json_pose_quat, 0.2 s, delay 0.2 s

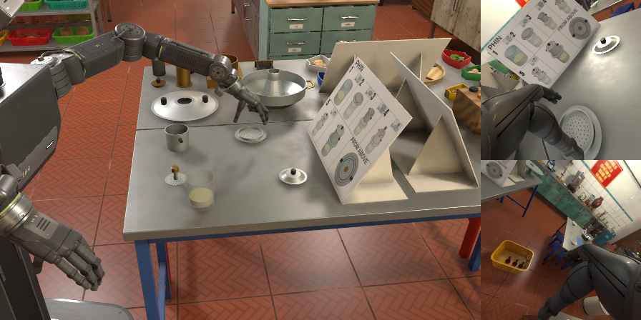R 397 -415 292, 0 0 -100, 100 0 0, 81, tips 13 -10 103, 18 89 104, 3 90 105, -11 90 102, -24 88 86. L 579 504 69, 2 0 -100, -100 1 -2, 81, tips 13 11 103, 20 -89 104, 5 -90 105, -8 -33 56, -18 -32 50. Base. Camera 726 -898 836, -11 83 -55, 99 13 0
{"right": {"position": [0.397, -0.415, 0.292], "rotation": [0.001, -0.707, -0.707, 0.000], "gripper": 0.081, "thumb": [0.013, -0.010, 0.103], "index": [0.018, 0.089, 0.104], "middle": [0.003, 0.090, 0.105], "ring": [-0.011, 0.090, 0.102], "little": [-0.024, 0.088, 0.086]}, "left": {"position": [0.579, 0.504, 0.069], "rotation": [0.005, -0.705, 0.709, -0.007], "gripper": 0.081, "thumb": [0.013, 0.011, 0.103], "index": [0.020, -0.089, 0.104], "middle": [0.005, -0.090, 0.105], "ring": [-0.008, -0.033, 0.056], "little": [-0.018, -0.032, 0.050]}, "base": [0.000, 0.000, 0.000]}

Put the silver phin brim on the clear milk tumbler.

{"left": {"position": [0.580, 0.513, 0.043], "thumb": [0.013, 0.010, 0.103], "middle": [0.006, -0.090, 0.105], "ring": [-0.008, -0.034, 0.056]}}
